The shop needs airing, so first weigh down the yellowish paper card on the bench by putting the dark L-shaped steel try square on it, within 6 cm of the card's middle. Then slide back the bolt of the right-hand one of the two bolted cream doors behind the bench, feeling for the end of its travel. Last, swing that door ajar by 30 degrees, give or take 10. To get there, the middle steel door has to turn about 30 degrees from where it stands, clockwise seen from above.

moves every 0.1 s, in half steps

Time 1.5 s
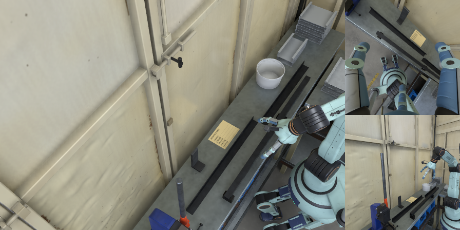C556 R574800422464590524549496587142t500418647i571541647m429541647e659786450

Rt500501500i499500500m501500500
R493506505499496502500t500512500i490494500m510494500
R484514510498490506500
R475526518495484512500t500510499i491495499m509495499
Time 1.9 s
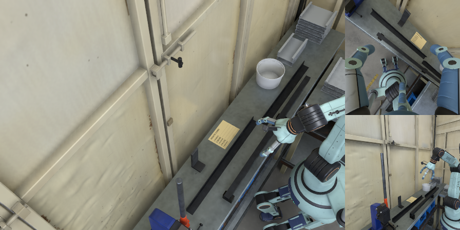C556 R572801423462590522546497589128t500428647i562536647m438536647e662786449

R465534526493478515500t500507499i491495499m509495499
R460538529493474518500t500506500i490495500m510495500
R454540529492472519500t500505500i490494500m510494500
R454542529490472521500t500506500i489494500m511494500
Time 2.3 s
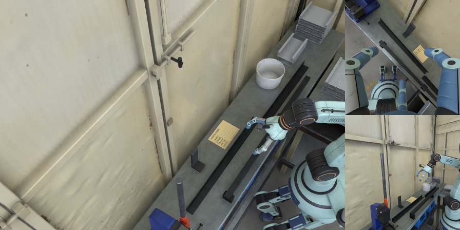C556 R562810430447585508526508596103t500437647i550529647m450529647e676788431

R452542532492472522500t500507500i490494500m510494500
R453540534492470522500t500508500i490494500m510494500
R452538532492470522500t500509500i490494500m510494500
R452540532492472522500t500509500i490494500m510494500
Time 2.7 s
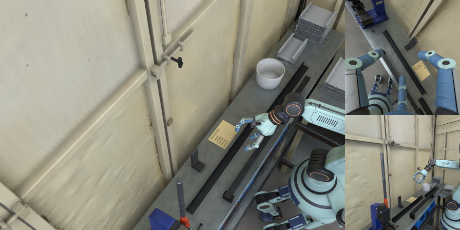C556 R551819436435576491504515599077t500447646i537522647m462522647e671789408

R452542535492472522500t500509500i496497500m504497500
R452540535493472520500t500511500i496497500m504497500
R450540534493472520500t500512500i497498500m503498500
R449542535494470519500t500503500i494497499m506497499
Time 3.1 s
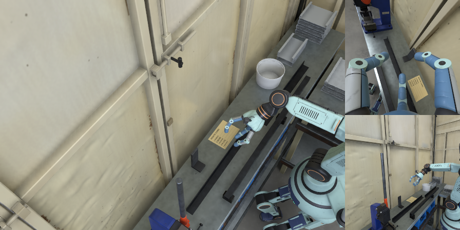C556 R541827444429565473481519596060t500461647i532518647m468518647e656786405

R446544538497470519500t500512497i481490494m519489494
R444546539499468517500t500505499i494497499m506497499
R442546537500468516500t500514497i488493496m512493496
R441548539502468513500t500497502i510505503m490506503
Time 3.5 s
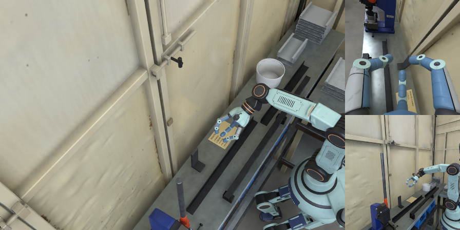C556 R530836451430557458459517590038t500469645i521512644m479512644e637784418

R444548539505468512500
R444548539507468511500t500493502
R442546537508468509500
R442546537509468508500
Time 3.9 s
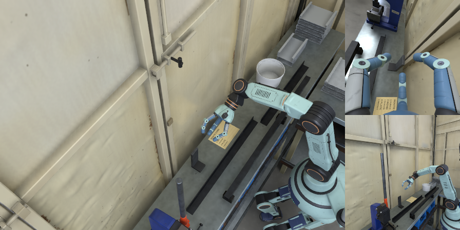C556 R517848460440555443435508576055t500464647i531517647m469518647e618787436

R442548537511470509500i501501500
R444558526509474508500
R446568504506480505500
R457568489505488504500
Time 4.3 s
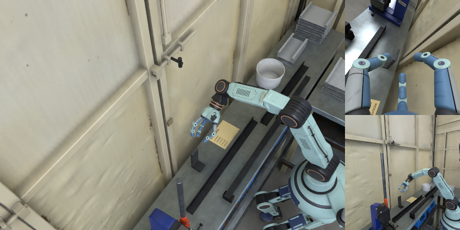C556 R505861463449557435422501563056t500464647i531518647m469518647e602796449

R471554481
R487532484
R496514492
hold
